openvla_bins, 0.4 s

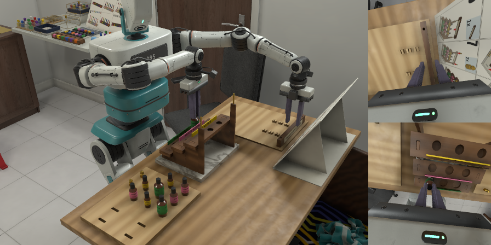R 44 -34 1588, 3 86 51, -60 42 -68, 15. L 470 -6 1665, 3 86 51, 79 29 -54, 36. Base. Camera 922, -3 -86 -51

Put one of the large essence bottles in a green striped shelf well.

127 136 132 128 128 128 1 128 128 128 128 128 128 71 128 128 128
